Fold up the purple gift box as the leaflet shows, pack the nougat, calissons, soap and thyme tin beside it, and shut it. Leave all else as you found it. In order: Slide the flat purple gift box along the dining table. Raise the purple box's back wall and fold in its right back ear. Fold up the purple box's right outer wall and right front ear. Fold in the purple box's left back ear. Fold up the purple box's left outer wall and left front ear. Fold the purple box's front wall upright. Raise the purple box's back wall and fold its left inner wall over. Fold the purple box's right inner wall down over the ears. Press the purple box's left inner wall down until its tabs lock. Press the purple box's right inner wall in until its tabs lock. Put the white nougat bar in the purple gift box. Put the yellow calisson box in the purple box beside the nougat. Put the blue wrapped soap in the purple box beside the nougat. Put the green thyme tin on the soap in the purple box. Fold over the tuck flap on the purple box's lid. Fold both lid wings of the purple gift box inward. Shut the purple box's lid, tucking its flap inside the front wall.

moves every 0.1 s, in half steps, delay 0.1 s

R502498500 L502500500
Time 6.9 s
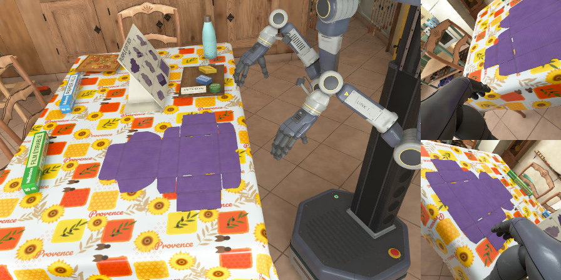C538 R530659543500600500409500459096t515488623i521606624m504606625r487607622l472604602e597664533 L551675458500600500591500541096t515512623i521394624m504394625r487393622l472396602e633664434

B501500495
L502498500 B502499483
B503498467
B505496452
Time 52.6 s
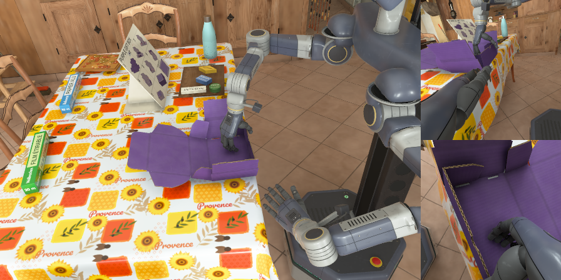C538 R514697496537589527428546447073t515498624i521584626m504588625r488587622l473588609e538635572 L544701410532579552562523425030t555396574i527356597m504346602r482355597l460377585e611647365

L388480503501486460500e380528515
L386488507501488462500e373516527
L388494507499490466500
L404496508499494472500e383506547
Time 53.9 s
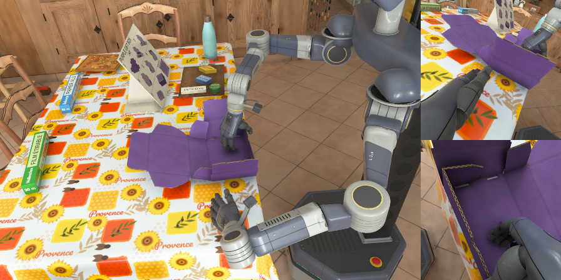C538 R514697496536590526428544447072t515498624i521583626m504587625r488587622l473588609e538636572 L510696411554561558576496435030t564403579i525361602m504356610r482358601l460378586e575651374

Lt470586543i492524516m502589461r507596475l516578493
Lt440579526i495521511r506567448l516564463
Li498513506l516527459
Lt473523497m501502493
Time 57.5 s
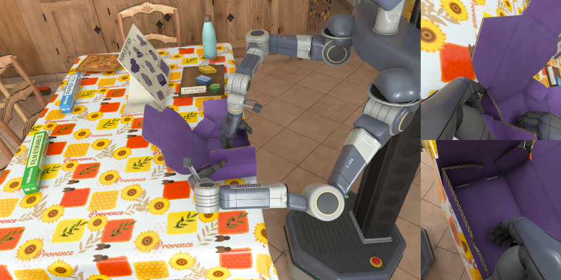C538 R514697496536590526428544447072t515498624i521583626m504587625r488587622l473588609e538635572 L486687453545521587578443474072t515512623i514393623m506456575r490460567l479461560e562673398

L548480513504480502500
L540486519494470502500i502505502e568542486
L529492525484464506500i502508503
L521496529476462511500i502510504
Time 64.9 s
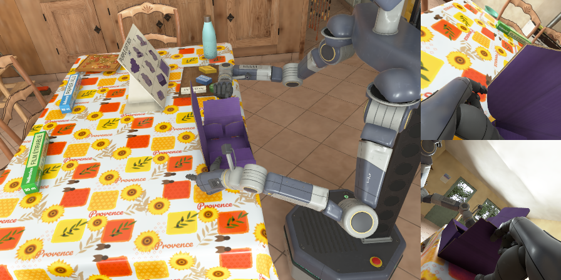C538 R503683538493559419495419441042t515507625i515586626m506544575r490540566l478539560e580684592 L480691455480540590591475531076t523516621i515394624m506456575r490460567l479461560e586692398

R503478448510494500500
R503480446514494500500
R503486448518492500500
R503492450518492498500e472476505
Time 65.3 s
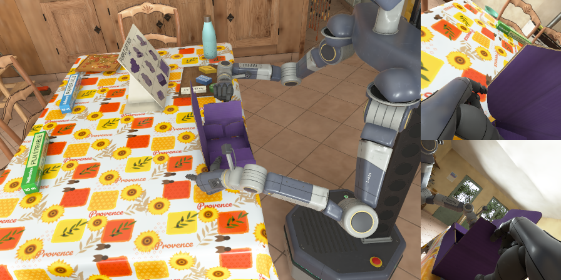C538 R504679527496565424498424435042t515507625i515585626m506544575r490540566l478539560e575682591 L480691455480540590591475531076t523516621i515394624m506456575r490460567l479461560e586692398

R501500452518492498500e472474505
R501506456522492501500i500501500
R503510458530494501500i500502500
R503514462538494501500
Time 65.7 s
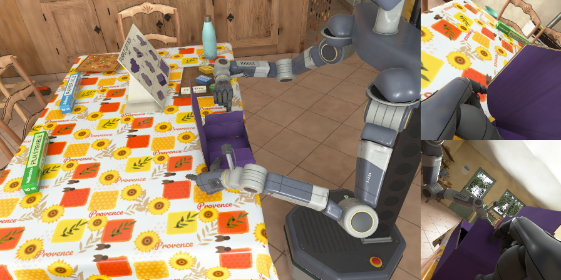C538 R504680517501577436502436423042t515507625i515584626m506544575r490540566l478539560e569675593 L480691455480540590591475531076t522516621i515394624m506456575r490460567l479461560e586692398

R503518470544496503500
R501522476546496503500i499503500e460442507
R500522482548496503500
R500518490542498503500
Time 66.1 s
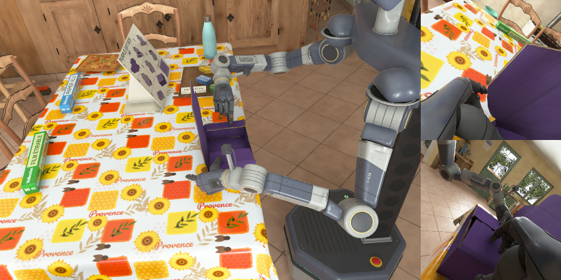C538 R505685512502594465506465406042t515507625i515586626m506544575r490540566l478539560e560663594 L480691455480540590591475531076t522516621i515394624m506456575r490460567l479461560e586692398

R500512496522500503500
hold
R500502500500500500500i501500500
hold
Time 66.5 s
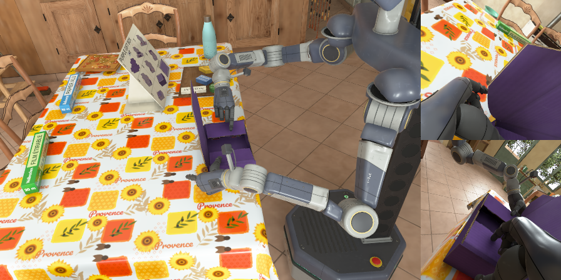C538 R504687512501598479507479402043t515507625i514587625m506544575r490540566l478539560e558660593 L480691455480540590591475532076t522516621i515394624m506456575r490460567l479461560e586692398

R502504498508500500500t500504500i500496500
R502512492528504501500i500495500
R502522488544504501500i500495500e462444485
R502526494542502503500t500503500i500495500e464444483
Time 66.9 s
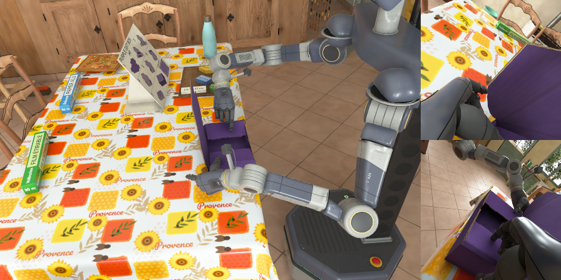C538 R505688511500600493505493400038t515511625i515584625m506544575r490540566l478539560e553653591 L480691455480540590591475532076t522516621i515394624m506456575r490460567l479461560e586692398

R500528500536500503500t500503500i500499500
R500526504532500501500t500503500
R500524504528500501500t500503500i500501500
R500520504518500502500t500503500
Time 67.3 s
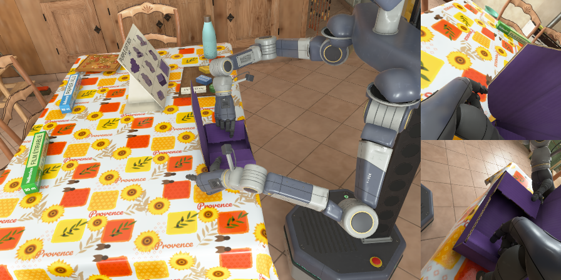C538 R504694512499598520505520402034t515514625i515582625m506544574r490540566l478539560e547646586 L480691455480540590591475532076t522516621i515394624m506456575r490460567l479461560e586692398

R502518506510502502500t500504500
R502516508508502500500t500504500m500500501
R500512506506500498500t500504500
R500510508t500504500
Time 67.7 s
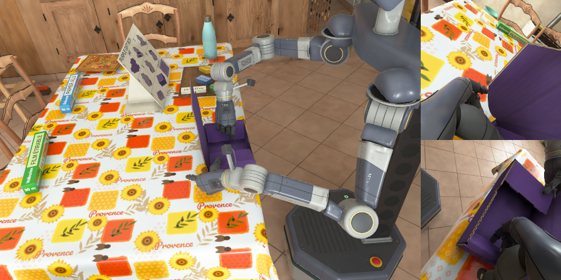C538 R504697512498596529504529404030t515518625i515583625m506544573r490540566l478539560e545645585 L480691455480540590591475532076t522516621i515394624m506456575r490460567l479461560e586692398

Rt500504500
R500504508498500500500t500504500r500500501
Rt500504500
R500504508496502498500t500504500
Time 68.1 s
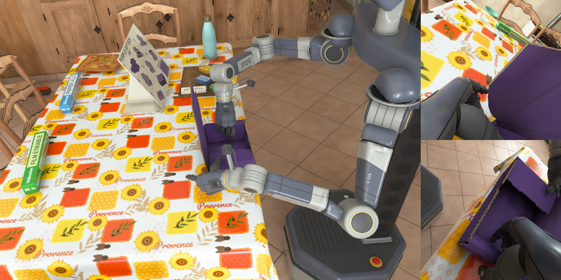C538 R504697513498596529505530405026t515522625i515583625m506544573r490540565l478539560e545645585 L480691455480540590591475532075t522516621i515394624m506456575r490460567l479461560e586692398

Rt500504499
R500502508t500504499
Rt500503500
R502500508496500500500
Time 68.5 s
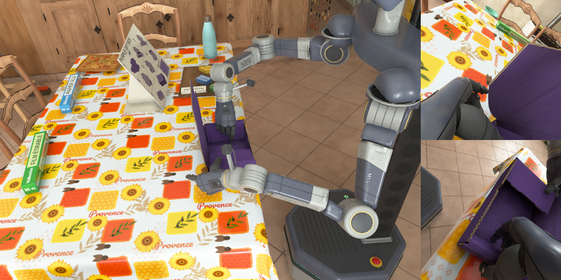C538 R504697513498596529504529404021t515528624i515583625m506544573r490540566l478539560e546645585 L480691455480540590591475532075t522516621i515394624m506456575r490460567l479461560e586692398

Rt500502500
R502498506t500503500
R500496506496502498500t500503500
R500494506t500501499i501496500l501500499
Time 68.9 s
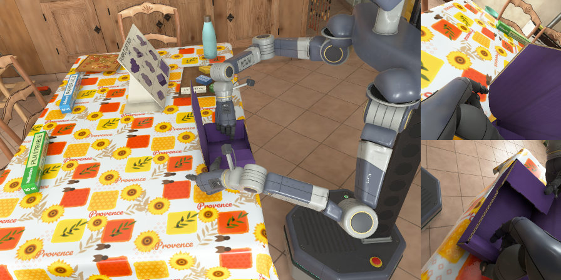C538 R504697513498596528505528404019t515529624i515583625m506544574r490540566l478539560e546645586 L480691455480540590591475532075t522516621i515394624m506456575r490460567l479461560e586692398

R502494506t501512496i502485499m500499498r500500498l501500498
Rt503525490i503473495m500500497r500500497l501500497
Rt504535484i504466490r500500497
Rt504533484i502477492m500500497r500500497l501500497
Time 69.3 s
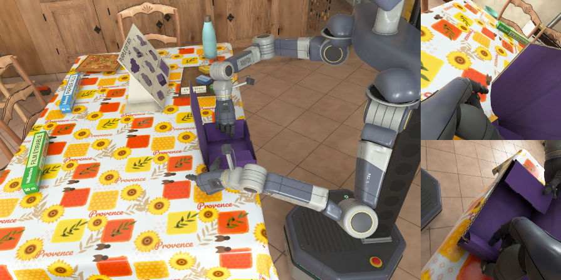C538 R504696514499596527505527404006t516533623i517564623m506544572r490541565l479539558e546645586 L480691455480540590591475532074t522514622i515394624m506456575r490460567l479461560e586692398

Rt504538481i501484494m500500497r500500497
Ri501487495m500500497r500500497l500500497
Rt505537481m500500497r500500497
Rm500500497r500500497l500500498
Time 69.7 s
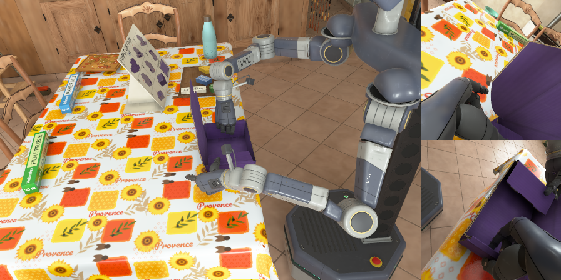C538 R505696514499596528505528404000t515537623i516558622m506545569r490544564l479539555e546645586 L479691455480540590591475532072t522512622i515394624m506456575r490460567l479461560e586692398

Rm500500497r500500497l500501498
Rm500500497r500500498
Rm500500497r500500498
Rt504531484i502488495m500500498l500501499
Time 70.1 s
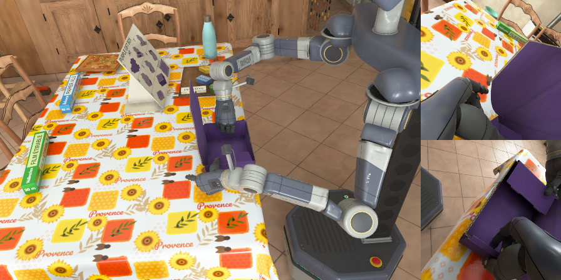C538 R504696514499596528505528404000t515538623i516558622m506547568r489546562l479540553e546645586 L479691455480540590591475532071t522511623i515394624m506456575r490460567l479461560e586692398

Rt502515494i501495498m500499500r500500499
Rt500499500i500501500m500499501r500499501l500500501
Rt500498500i500502500l500499501
Rt500498500i500503500
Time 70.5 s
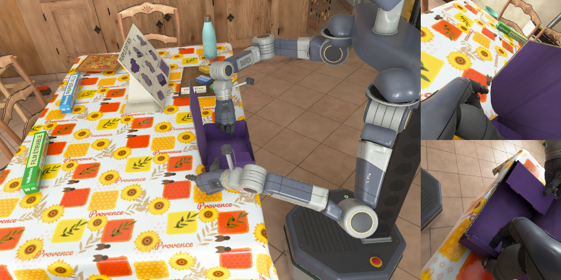C538 R504696514499596527505527404003t515535623i517559622m506547568r489546562l479540553e546645586 L479691455480540590591475532070t522511623i515394624m506456575r490460567l479461560e586692398

Rt500497500i500504501
Rt500485500i499512502m500498502r500498501l500500502
Rt500475500i499523503m500498504r500496502l500500503
Rt500473501i499529503m500499503r500497501
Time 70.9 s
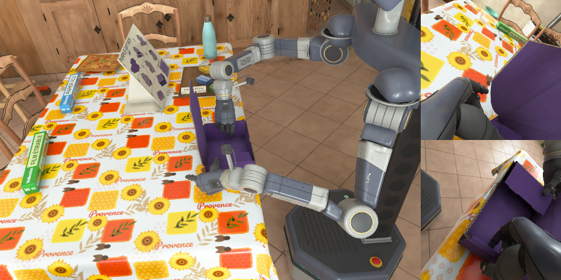C538 R504696513499597526504526404023t515521624i516573624m506545570r489544563l478540555e547645586 L479691455480540590591475532070t522511623i515394624m506456575r490460567l479461560e586692398

Ri499519501m500498504r501495503
Ri500507499r501495504l500500502
hold
R502502504500500500500m500500501
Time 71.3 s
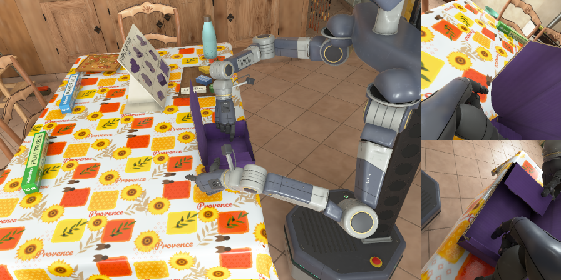C538 R504695513498597526504526404049t515503625i515591625m506543574r490539566l478540557e546645586 L479691455480540590591475532070t522511623i515394624m506456575r490460567l479461560e586692398

R500504506l501500502
hold
R502494508498502500500
R502478510496502500500
R500468512r500499500e504486508
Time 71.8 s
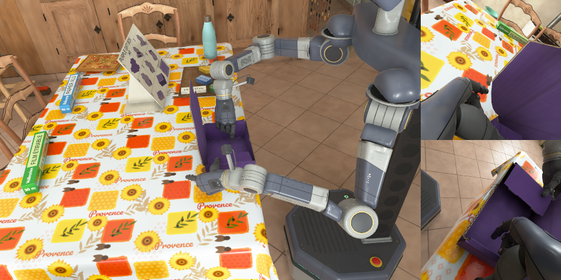C538 R504694513498597525504525403050t515503625i515591625m506544574r490539568l479540559e547645587 L479691455480540590591475532071t522511623i515394624m506456575r490460567l479461560e586692398

R500468512e502478508
R502478510i500499501r500501500e502486506
R502490508r500502498
R502498508r500501499
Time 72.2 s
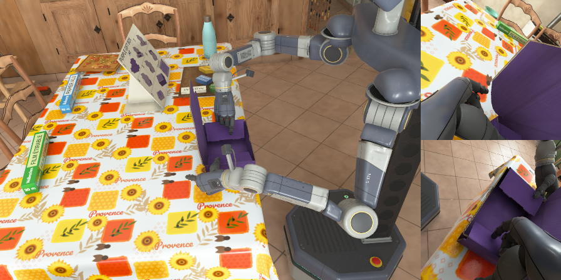C538 R504688516498597524504524403050t515503625i515593625m506544574r490539568l479540559e548642589 L479691455480540590591475532071t521511623i515394624m506456575r490460567l479461560e586692398

R502502510i500497501r500501499
R502500510
R500500510i500495500
R500500510i500494500
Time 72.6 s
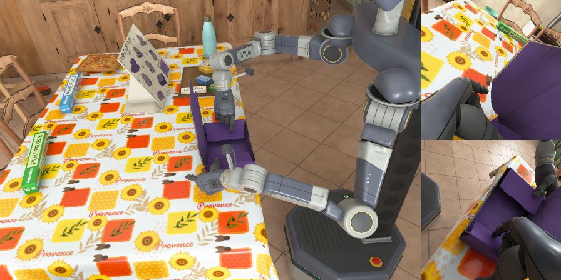C538 R504688517498597524504524403051t515503625i515594626m506544574r490540566l479540559e549642590 L479691455480540590591475532071t521511623i515394624m506456575r490460567l479461560e586692398

R502500512i500494500
R502500512i500494500
R502500510
R502500510i500493501
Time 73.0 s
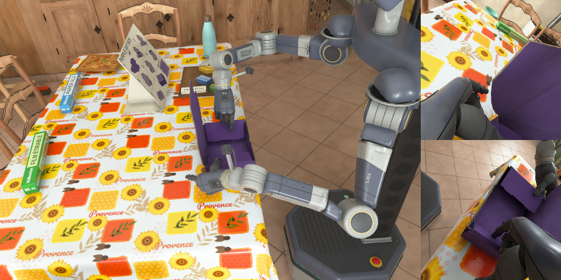C538 R504689519498597524504524403050t515503625i515593625m506544574r490540566l479540559e550643591 L479691455480540590591475532071t522511623i515394624m506456575r490460567l479461560e586692398

R502500512
R500500512
R500500512i501492501
R502506508
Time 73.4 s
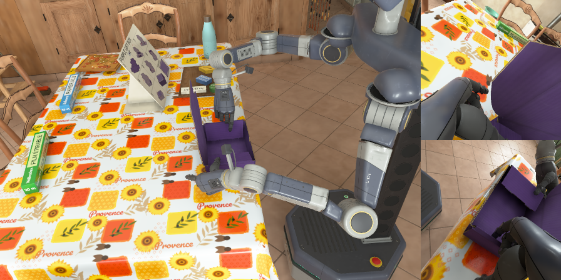C538 R504689521498597524504524403051t515503625i514593625m506544574r490540566l479540559e550643592 L479691455480540590591475532071t522511623i515394624m506456575r490460567l479461560e586692398

R502516504i502491501
R502526504
R502534506i501493500
R502534508
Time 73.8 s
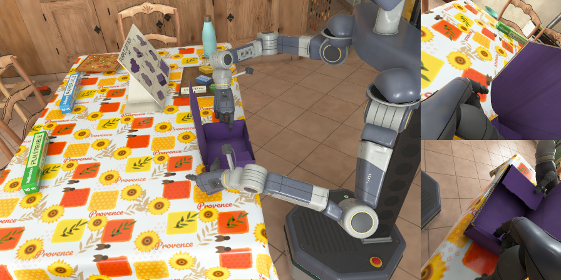C538 R504690521497597522504522403048t515503625i515588626m507543571r490540566l479540559e551645592 L480691455480540589591475532070t522510623i515394624m506456575r490460567l479461560e586692398

Ri500497500
R504532512i500499500m499502505
Rm499502506
Ri500501500
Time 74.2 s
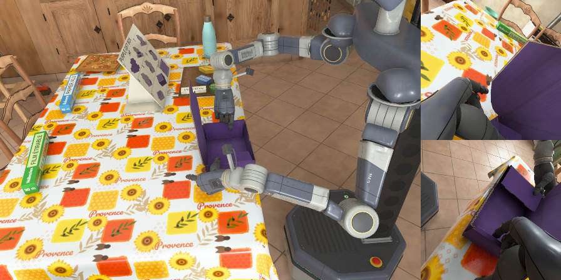C538 R504690521496598521503521402047t515503625i515587626m506542570r490540566l479540559e551645592 L480691455480540590591475532070t522510623i515394624m506456575r490460567l479461560e586692398

R504532512i500501500m500502507
Ri500502500 Lt492494502i500501501
Ri500502500 L496496496t493486502i500509501
Ri500503500m499502507 L492480490t493486501i500511501
Rm499502508 L495476454t494488500i499515501
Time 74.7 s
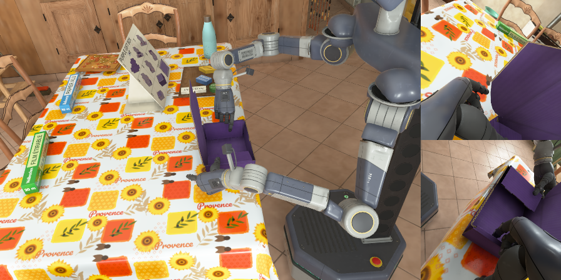C538 R504690521496598520503521402048t515503625i515589626m507542571r490540566l479540559e551646592 L480689454480540589592475532061t520505625i515401625m506456575r490460567l479461560e585691397

L506480410t496490500i499507501
Rm499503508 L514482398494504510500t497495500i500506500e531490473
Rm499503508 L520480412487510524500t499493500i501505500m500500499r500500499l500500499e534496481
Rm499504508 L526478431479520543500t501482499i502518499m500500497r500500497l500500498e536510497
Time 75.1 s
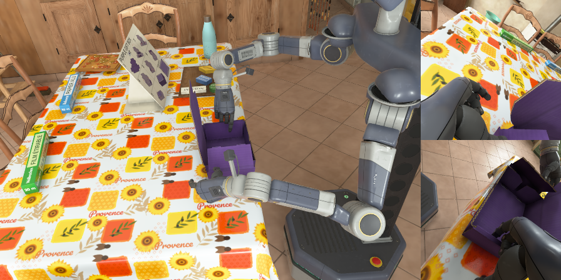C538 R504690521496598520503520402048t515503625i515591626m506542572r490540566l479540559e552645592 L482684437479542589593481530045t515494624i515412626m506456575r490460567l479461560e590689393

Rm500504508 L531476443472530563500t500498500i500502500m501500500r500500499l500499500
Rm500505508 L539476451468532573500t500505500i499496500m500500501r500500501l500500501
Rm500505509 L547474457466532575500
L553474469466534575500t500504500
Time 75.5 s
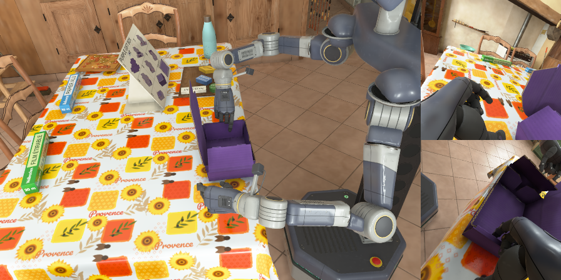C538 R504690521496598520503520402049t515503625i515591626m506542573r490540566l479540559e552646593 L490679424476549584594532509039t515490625i515416626m506456574r490460566l478461560e597694397

Rm499505508 L556472483466534575500i500499500
Rm499505508 L540482493477524553500e506504504
L516494500489510522500
hold
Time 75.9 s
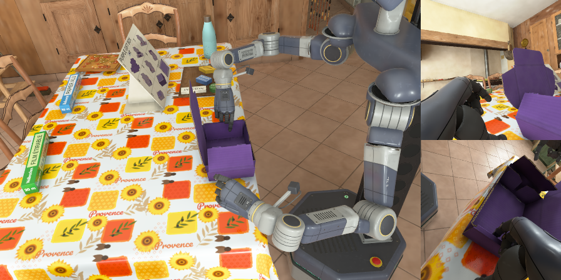C538 R504690521496598520503520402049t515503625i515591626m506543574r490540566l479540559e552646593 L500674419468553579570569482042t515493624i515415626m506456574r490460566l478461560e598696398

L498500502500502500500
hold
L498502502
L515506522494516512500
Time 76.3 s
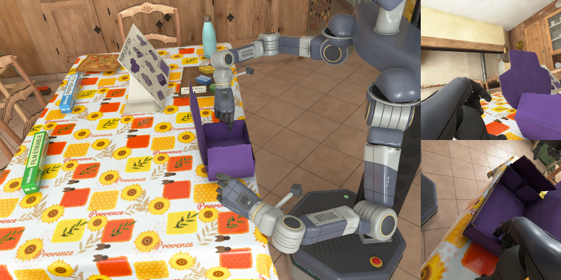C538 R504690521496598520503520402049t515503625i515591626m506543574r490540566l479540559e552646593 L500674420468553579569570481042t515493625i515415626m506456574r490460566l478461560e598695398

L541510551485538532500
L544512565481550542500
R504534506510498494500m500505507 L532512565481552544500
L515512560483548542500
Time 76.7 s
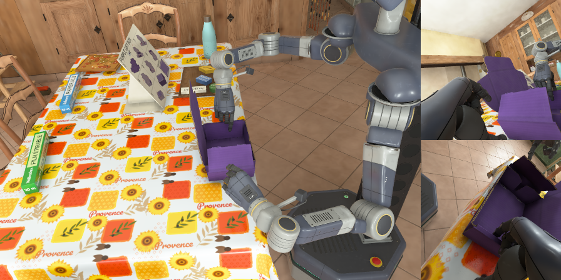C538 R504690521496598520503520402049t515503625i515591626m506543574r490540566l479540559e552646593 L508676430478555581542580457042t515493625i515415626m506456574r490460566l478461560e593695399

L499512556485542536500e450474487
L493516554489528524500e464484495
L495522552e488502512
L495518556498502500500e498512518
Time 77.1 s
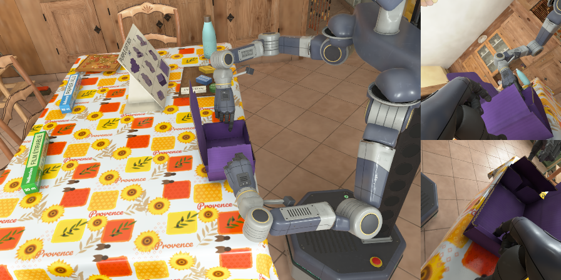C538 R504690521496598520504520402049t515503625i515591626m507544574r490540566l479540559e552646593 L509680443486559580510581442042t515493625i515415626m506456574r490460566l478461560e586692399

L493508560498502500500e496510518
Rm499504508 L493502560492506498500e486500508
L493502556480508496500e476488495
Re492496492 L493502540466506495500e470472481
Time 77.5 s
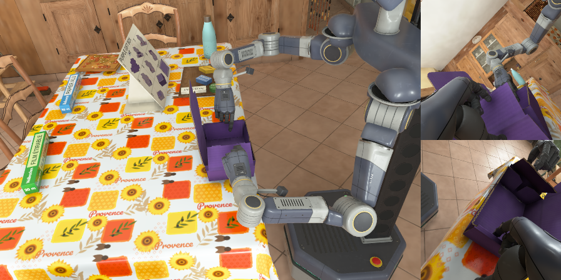C538 R504690521496598520504520402049t515503625i515591626m507544574r490540566l479540559e552646593 L508682455490563577508578438042t515493625i515415626m506456574r490460566l478461560e583692400

L496500520454506495500e465458467
L496502508448504495500e461448463
L496506506446504495500
Rm499504507 L498514510446502495500
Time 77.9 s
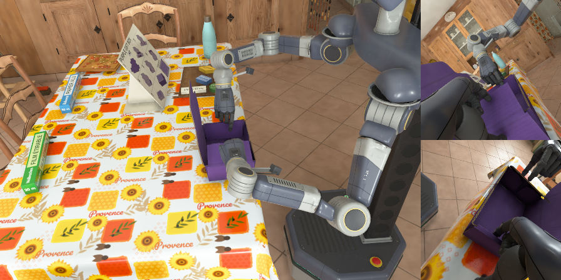C538 R504690521496598520504520402049t515503625i515591626m507543574r490540566l479540559e552645593 L507683459495586551508551414043t515493625i515414626m506456574r490460566l478461560e574681393

L498522512446500497500
L498518510462500497500
hold
hold
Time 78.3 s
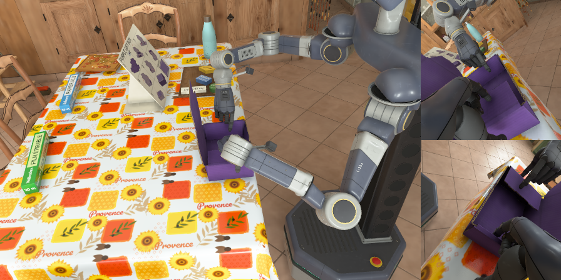C538 R504690521496598520504520402049t515503625i515591626m506543574r490540566l479540559e552645593 L507687460498598520508521402043t515493625i515413625m506456574r490460566l478461560e568674391

L496512504478498499500t500499500i500502500
L494522510456498497500t500496500i500505500e460450499
L496526510456498495500t500496500
L498528502464498495500t500496500i500505500
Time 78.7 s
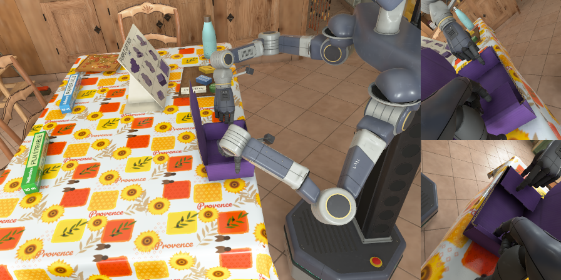C538 R504690521496598520504520402049t515503625i515591626m506543574r490540566l479540559e552645593 L506689460500600500509500400039t515490625i515416625m506456574r490460566l478461560e561666392

L498528496468500497500t500497500i500501500
L498526496470500497500t500497500i500499500
L500522496478500497500t500497500
Rm499503507 L500520496486500500500t500496500
